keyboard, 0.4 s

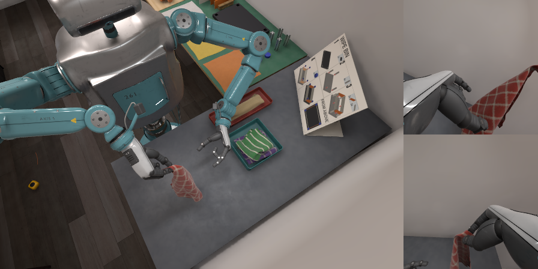R -123 599 191, 57 81 12, 20 0 -98, 0, tips 15 39 124, 16 53 125, 6 45 63. L -14 793 295, -74 12 -66, -66 1 75, 49, tips 15 -3 125, 15 -90 126, 6 -44 74. Base. Camera 1781, -4 90 44, 100 5 0

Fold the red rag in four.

R> d4 r1 s7 e10 L> a14 f5 k1 q6 j1 x8 thumb 0 -5 0 index 0 7 0 middle 0 1 0
